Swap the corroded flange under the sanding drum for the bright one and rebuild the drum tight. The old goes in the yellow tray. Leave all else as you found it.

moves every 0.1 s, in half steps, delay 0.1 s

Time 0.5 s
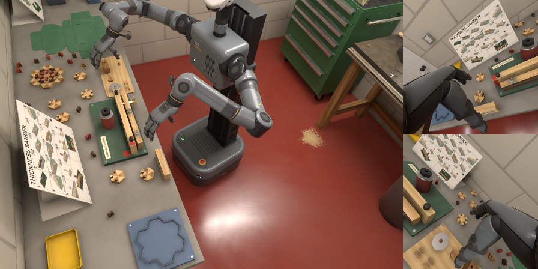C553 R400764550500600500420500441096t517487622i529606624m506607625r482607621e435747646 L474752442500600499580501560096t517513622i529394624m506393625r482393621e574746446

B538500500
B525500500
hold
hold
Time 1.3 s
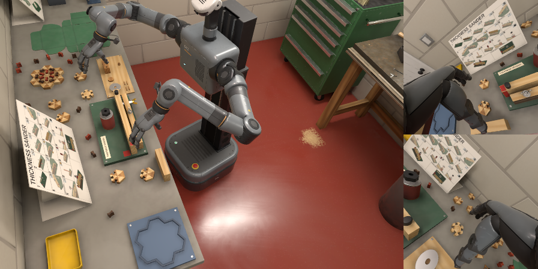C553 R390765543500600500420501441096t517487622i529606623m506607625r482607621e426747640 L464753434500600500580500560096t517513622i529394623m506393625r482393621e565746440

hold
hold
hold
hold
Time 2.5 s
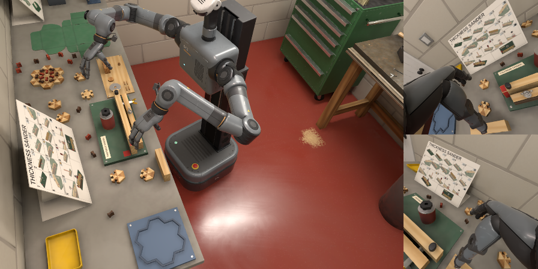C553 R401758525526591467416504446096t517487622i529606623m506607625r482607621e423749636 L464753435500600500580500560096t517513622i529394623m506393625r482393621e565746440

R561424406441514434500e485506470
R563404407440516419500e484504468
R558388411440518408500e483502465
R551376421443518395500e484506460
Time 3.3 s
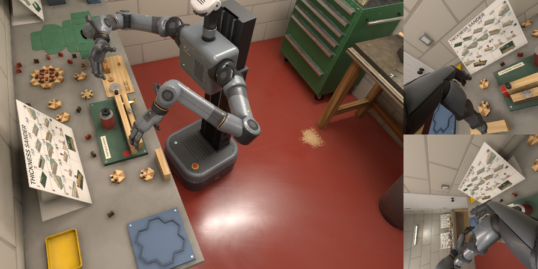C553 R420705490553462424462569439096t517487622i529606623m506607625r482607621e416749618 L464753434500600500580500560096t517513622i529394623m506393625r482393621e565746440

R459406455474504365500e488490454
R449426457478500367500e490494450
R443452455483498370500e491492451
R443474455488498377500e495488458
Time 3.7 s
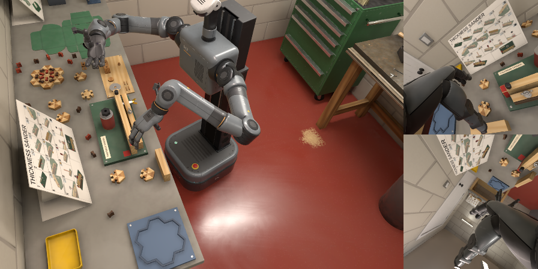C553 R407688480492427432533562429096t517487622i529606623m506607625r482607621e414746608 L464753434500600500580500560096t517513622i529394623m506393625r482393621e565746440

R444492456490498386500e494482459
R453504457492498394500
R459518460494498406500
R468524463494500418500
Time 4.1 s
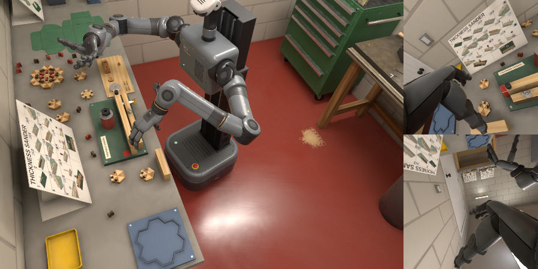C553 R395689470442451435567517428096t517487622i529606623m506607625r482607621e413743599 L464753434500600500580500560096t517513622i529394623m506393625r482393621e565746440

R476524470496500431500
R482522476498500443500
R489518482498502460500e500484488
R494514490501502475500e499488495
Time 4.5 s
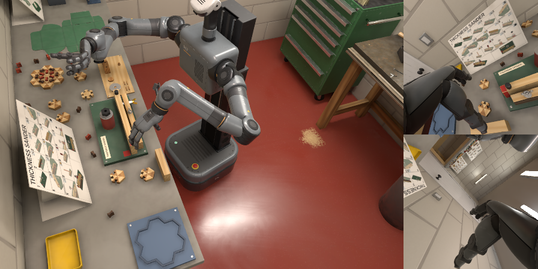C553 R390695464426479436567486427096t517487622i529606623m506607625r482607621e413741594 L464753434500600500580500560096t517513622i529394623m506393625r482393621e565746440

R498504496500500488500e499496497
hold
hold
R500500500
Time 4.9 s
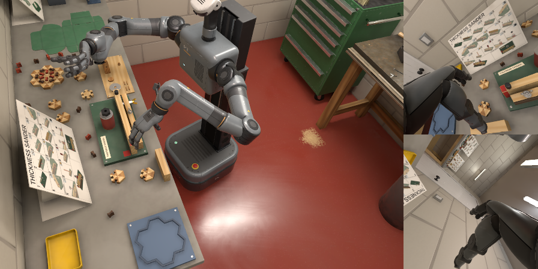C553 R390696464425483436566482427096t517487622i529606623m506607625r482607621e413741594 L464753434500600500580500560096t517513622i529394623m506393625r482393621e565746440

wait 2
R497504498500500493500
R493510492499502481500
R492518486500502468500
R491526479498504455500e502486485 Le500502500
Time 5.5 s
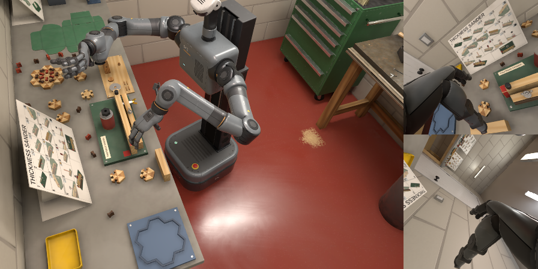C553 R389699462423493437563473427096t517487622i529606623m506607625r482607621e413740592 L464753435500600500580500560096t517513622i529394623m506393625r482393621e565746440

R492536474496506442500e502484480
R491546472496508431500e503486474
R493556468497512422500e504482472
R498568467499518414500e507480465
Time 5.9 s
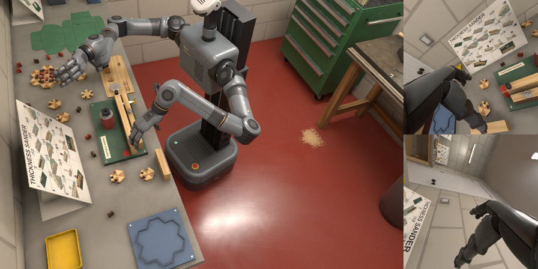C553 R387710456425531441537446424096t517487622i529606623m506607625r482607621e414737587 L464753435500600500580500560096t517513622i529394623m506393625r482393621e565746440

R504576470498524408500e509476461
R513584473498532404500e511468460
R518590481501540403500e513470461
R523592488501548406500e516468456
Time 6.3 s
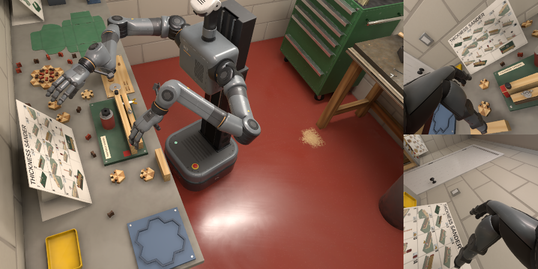C553 R390730451453577456475441423096t517487622i529606623m506607625r482607621e417731578 L464753434500600500580500560096t517513622i529394623m506393625r482393621e565746440

R529594498503558411500e519464460
R533590510506568418500e522464457
R536584521509574429500e524464458
R537576533510578439500e526464459
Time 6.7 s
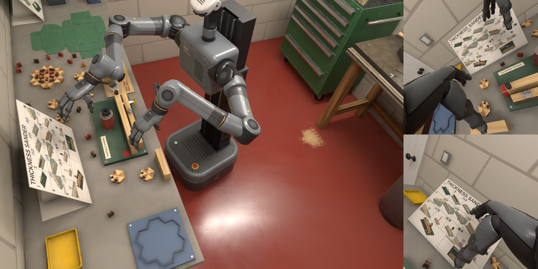C553 R398751453491596474415479451096t517487622i529606623m506607625r482607621e421724569 L464753434500600500580500560096t517513622i529394623m506393625r482393621e565746440

R535566543513582450500e528464463
R534556552515582462500e528466463
R534542557518580473500e529468466
R530532559519578483500e531470467
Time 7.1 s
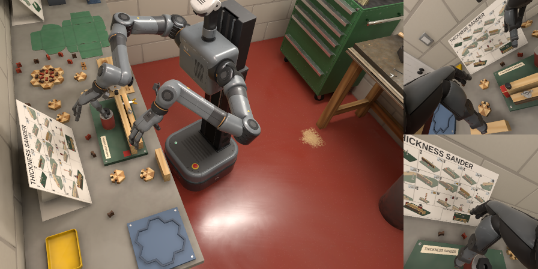C553 R406764465508598483401510510096t517487622i529606623m506607625r482607621e427717563 L464753434500600500580500560096t517513622i529394623m506393625r482393621e565746440

R528520560520572493500e531472470
R525510556519564499500e528476475
R521502551519554504500e525480477
R518498545516544505500e520484482
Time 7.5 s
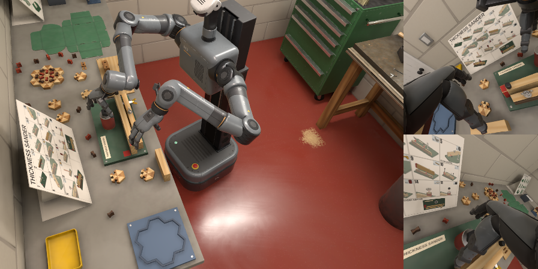C553 R411767478503600493418507557096t517487622i529606623m506607625r482607621e432711558 L464753434500600500580500560096t517513622i529394623m506393625r482393621e565746440

R516496537513536505500e518488485
R512496528511526504500e514492487
R506494517507516504500e509492492
R504498509503508502500
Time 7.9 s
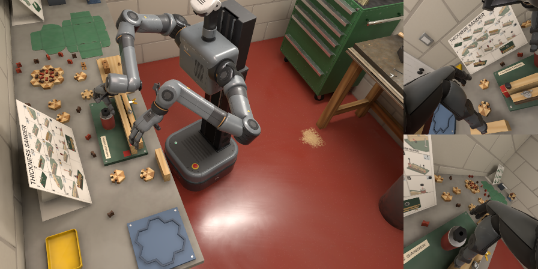C553 R413766484499600501432499573096t517487622i529606623m506607625r482607621e435709556 L464753434500600500580500560096t517513622i529394623m506393625r482393621e565746440

hold
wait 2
Rm500499500
Rm500488501r501494501
Rm500457489r503467498
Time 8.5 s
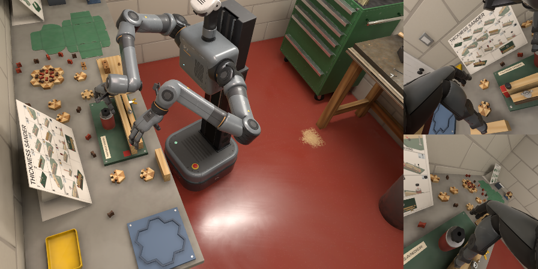C553 R413766485499600501433498574096t517487622i529606623m506606625r482607621e436709555 L464753434500600500580500560096t517513622i529394623m506393625r482393621e565746440

Ri500499500m500442465r505439475
Rm500457456r504446454
Rm500481467r502471452
Rr500493474
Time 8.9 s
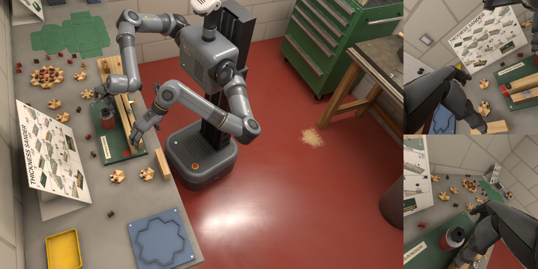C553 R413766485499600501433498574072t517487622i529605624m506547586r487543586e436709555 L464753434500600500580500560096t517513622i529394623m506393625r482393621e565746440

Rm500498493
Rm500499495r500500495
R500504500t500505501i499490501m500500497
R498514499t500510502i499485502e502500497
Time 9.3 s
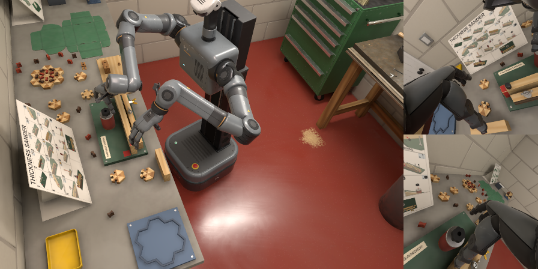C553 R413766485499600501433498574070t517487622i529604624m506544576r487540568e435709555 L464753434500600500580500560096t517513622i529394623m506393625r482393621e565746440

R497528501502502501500t500511501i499485501e508496493
R496544502t500512500i499487500e512494491
R496550502t500512500i499489500e513494489
R497540501t500513500i499488500e509498492
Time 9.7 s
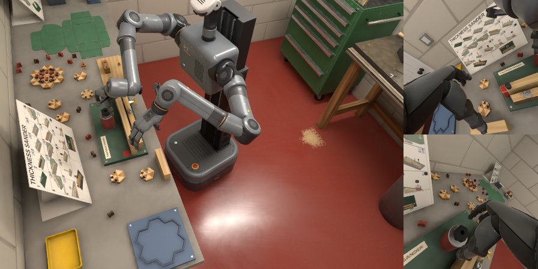C553 R413773485498600502433497574046t517502623i527585625m506544575r487540567e438708553 L464753434500600500580500560096t517513622i529394623m506393625r482393621e565746440

R497522501t500514500i499488500e506498494
Rt500511500i499488500
Rt500509500i499489500
Rt500507500i500494500
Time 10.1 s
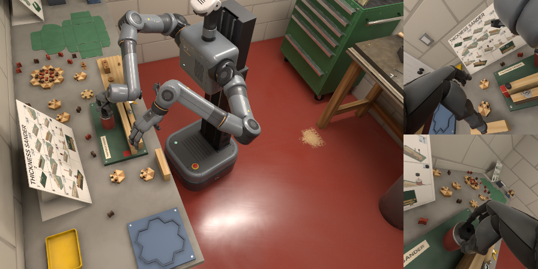C553 R412778485498600502433497574024t517517624i526570625m506544575r487540567e439708553 L464753434500600500580500560096t517513622i529394623m506393625r482393621e565746440

Rt500508500i500499500
Rt500503499i499491498
R500500500500502500500t502519495i498476491m500500497r500500498
Rt503533489i497462482r500500497
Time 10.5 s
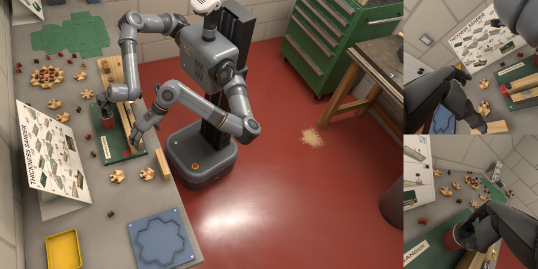C553 R412778485498600502434497575019t517520623i525567625m506544574r487540566e438708553 L464753434500600500580500560096t517513622i529394623m506393625r482393621e565746440

R500500500500480500500t505539485i497460478m500500497r500500497e500484512
R500498500499436502500t506540484i497459478m500500497r500500497
R499498502500404500500m500500497r500500497
R498498503500394500500m500500497r500500497
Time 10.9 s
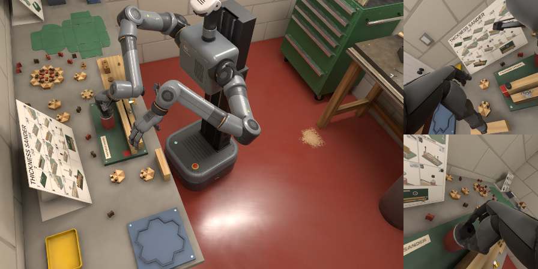C553 R411778485497600501410497543016t514522623i525566625m506544570r487540562e435703561 L464753434500600500580500560096t517513622i529394623m506393625r482393621e565746440

R498498503500390500500t508537486i496460479m500500497r500500497
R498498503500390500500t508532489i497463482m500500497r500500497e462490601
R500498504500412500500t508529491i497466485m500500497
R501498505500454500500t507527492i497469486m500500497r500501498
